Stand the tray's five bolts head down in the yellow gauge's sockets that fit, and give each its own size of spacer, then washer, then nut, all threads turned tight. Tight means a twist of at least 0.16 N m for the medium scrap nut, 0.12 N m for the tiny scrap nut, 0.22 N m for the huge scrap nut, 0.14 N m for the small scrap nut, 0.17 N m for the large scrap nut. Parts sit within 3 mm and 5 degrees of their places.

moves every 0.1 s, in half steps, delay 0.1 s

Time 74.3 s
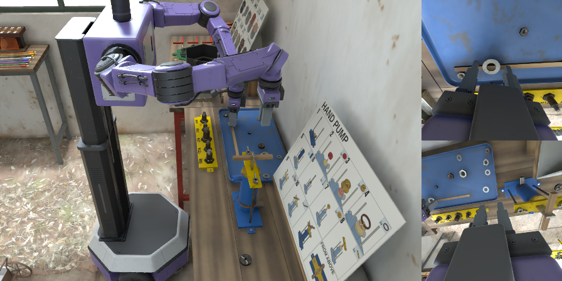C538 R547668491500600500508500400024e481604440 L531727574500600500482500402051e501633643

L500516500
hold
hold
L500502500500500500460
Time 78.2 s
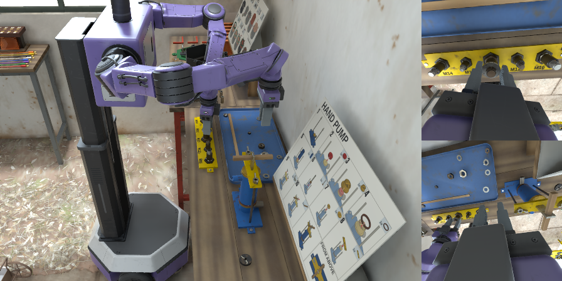C538 R548668491500600500508500400024e481605440 L503719547500600500482500402038e507629623

hold
hold
hold
L500502500500500500510
hold
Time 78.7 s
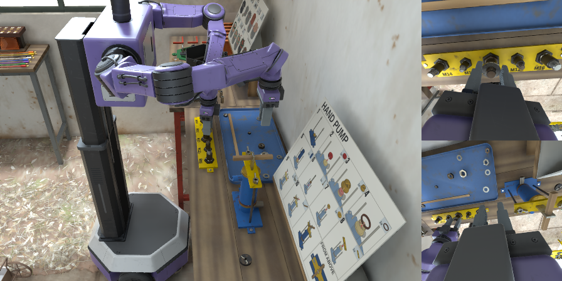C538 R547668491500600500508500400024e481605440 L503719547501600499482499402038e507629624

hold
hold
L499496502
L500480503
L508462506
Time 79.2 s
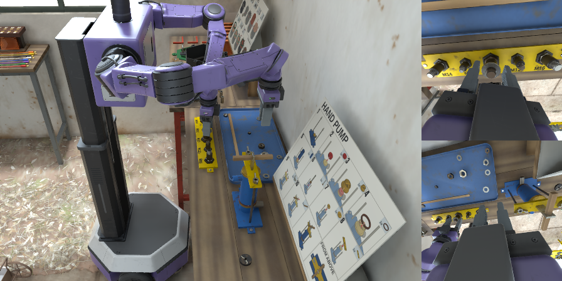C538 R547668491500600500508500400024e481605440 L503719547501600499482499402048e507629624

L542462528e495480537
L581474556500498500492e488492558
L616494580e483504570
L633508594e481512565
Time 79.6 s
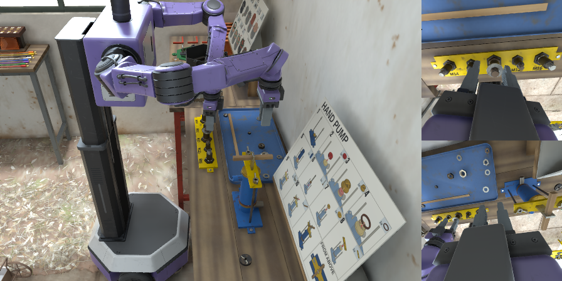C538 R547667490500600500508500400024e481604440 L508713550501600499482499402040e506626628

L639518599502500501500e482520555
L640522598e482528545
L638526596
L638530596
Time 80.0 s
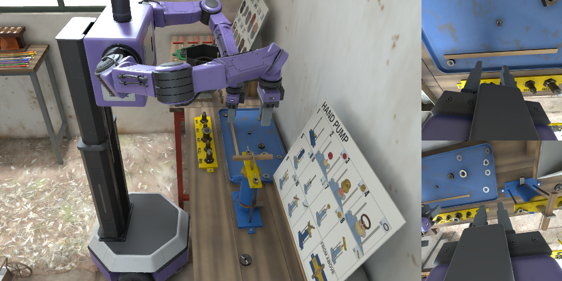C538 R548668491500600500508500400024e481605440 L531716566500600499482499402040e503629639

L633536594e496534502
L623538586e500538487
L596536569e501538483
L569532548
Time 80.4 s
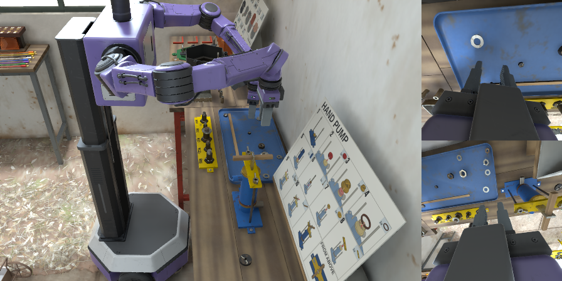C538 R547668491500600500508500400024e481604440 L553721581499600499482499402040e502635640

L538522527
L518512510
hold
hold
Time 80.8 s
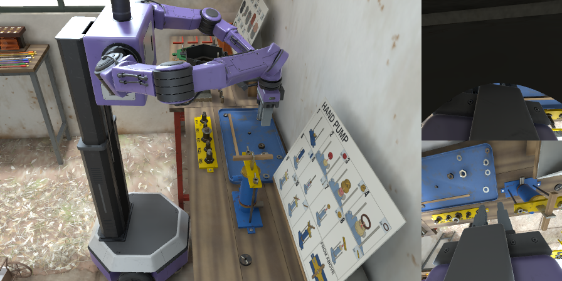C538 R548668491500600500508500400024e481604440 L562725587500600500482500402040e502638637

hold
L498512499
L500522497
L500530497
